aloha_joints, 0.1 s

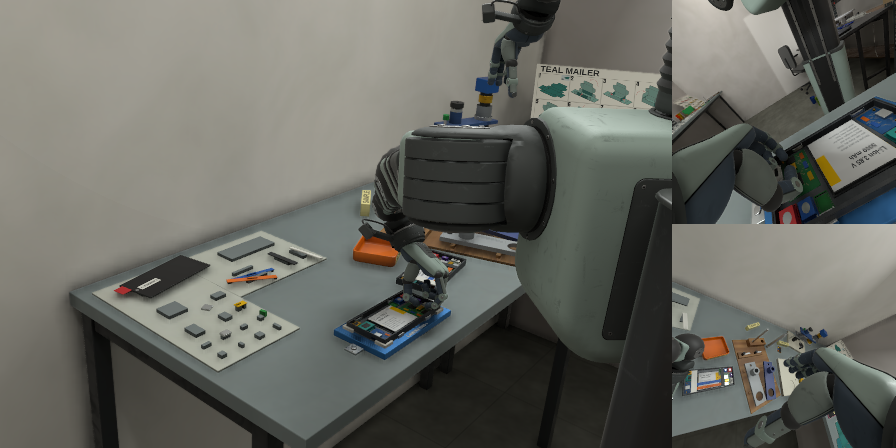R joints 142 -3 57 75 61 -23 -11, 562 11 402, 0 0 -100, 100 0 0, 81, tips 13 -10 103, 18 89 104, 3 90 105, -11 90 102. L joints 77 0 24 22 3 -95 -122, 490 125 19, -32 13 -94, 61 79 -10, 3, tips 15 -28 91, 15 -51 92, 6 -37 61, -8 -34 54. Torso joints 821. Base. Camera -569 402 618, 92 -10 -38, -9 -99 5
[1.342, 0.001, 0.426, 0.378, 0.053, -1.659, -2.131, 0.04, 0.015, -0.028, 0.091, 0.015, -0.051, 0.092, 0.006, -0.037, 0.061, -0.008, -0.034, 0.054, 2.480, -0.048, 1.002, 1.309, 1.067, -0.397, -0.189, 1.00, 0.013, -0.010, 0.103, 0.018, 0.089, 0.104, 0.003, 0.090, 0.105, -0.011, 0.090, 0.102, 0.821, 0.000, 0.000, 0.000]

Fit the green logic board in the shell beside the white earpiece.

[1.374, 0.012, 0.428, 0.434, 0.059, -1.636, -2.132, 0.04, 0.015, -0.028, 0.091, 0.015, -0.051, 0.092, 0.006, -0.036, 0.062, -0.008, -0.034, 0.054, 2.480, -0.048, 1.002, 1.309, 1.067, -0.397, -0.189, 1.00, 0.013, -0.010, 0.103, 0.018, 0.089, 0.104, 0.003, 0.090, 0.105, -0.011, 0.090, 0.102, 0.821, 0.000, 0.000, 0.000]
